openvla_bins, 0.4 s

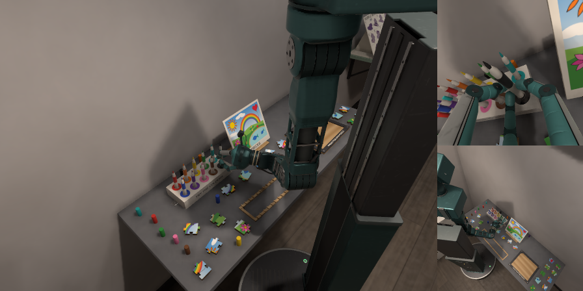R 11 54 1153, -70 8 71, 66 45 60, 13, tips 0 -13 151, 17 10 152, -11 6 151. Base. Camera 873, -7 -77 -64

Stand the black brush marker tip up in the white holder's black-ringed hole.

129 140 138 128 128 128 0 128 127 128 128 128 128 128 128 128 128 128 128
